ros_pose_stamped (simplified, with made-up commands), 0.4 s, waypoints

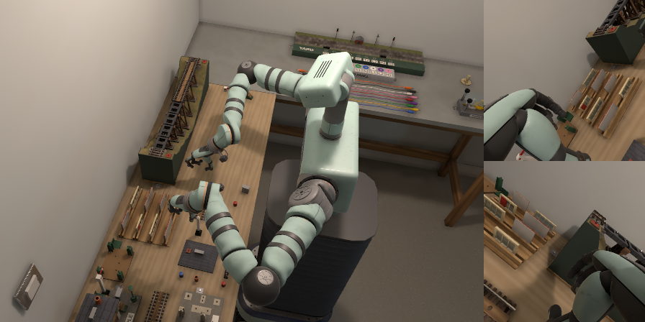R 443 -33 93, 0 19 -98, 100 1 0, 27, tips 13 12 90, 13 67 91, 6 36 63. L 428 262 232, 0 1 -100, -97 26 0, 39, tips 13 -4 104, 13 -74 105, 5 -36 62. Base. Camera 189 982 1394, 6 -64 -76, -98 -18 7
right_pose: {position: {x: 0.4434, y: -0.0330, z: 0.0925}, orientation: {x: -0.701, y: -0.706, z: -0.068, w: 0.067}}
right_gripper: {position: 0.0271}
right_thumb: {thumb_x: 0.0127, thumb_y: 0.0119, thumb_z: 0.0905}
right_index: {index_x: 0.0130, index_y: 0.0668, index_z: 0.0913}
right_middle: {middle_x: 0.0056, middle_y: 0.0363, middle_z: 0.0627}
left_pose: {position: {x: 0.4283, y: 0.2620, z: 0.2315}, orientation: {x: -0.610, y: 0.793, z: 0.002, w: 0.002}}
left_gripper: {position: 0.0388}
left_thumb: {thumb_x: 0.0127, thumb_y: -0.0039, thumb_z: 0.1044}
left_index: {index_x: 0.0129, index_y: -0.0742, index_z: 0.1051}
left_middle: {middle_x: 0.0054, middle_y: -0.0363, middle_z: 0.0622}
base: {forward: 0.0000, left: 0.0000, turn_left: 0.000}

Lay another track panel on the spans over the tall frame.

right_pose: {position: {x: 0.4109, y: 0.0599, z: 0.0348}, orientation: {x: -0.702, y: -0.706, z: -0.063, w: 0.061}}
right_gripper: {position: 0.0277}
right_thumb: {thumb_x: 0.0127, thumb_y: 0.0118, thumb_z: 0.0904}
right_index: {index_x: 0.0128, index_y: 0.0669, index_z: 0.0912}
right_middle: {middle_x: 0.0056, middle_y: 0.0364, middle_z: 0.0628}
left_pose: {position: {x: 0.4281, y: 0.2626, z: 0.2315}, orientation: {x: -0.610, y: 0.793, z: 0.001, w: 0.002}}
left_thumb: {thumb_x: 0.0127, thumb_y: -0.0035, thumb_z: 0.1044}
left_index: {index_x: 0.0130, index_y: -0.0743, index_z: 0.1051}
left_middle: {middle_x: 0.0054, middle_y: -0.0363, middle_z: 0.0623}
base: {forward: 0.0000, left: 0.0001, turn_left: 0.000}
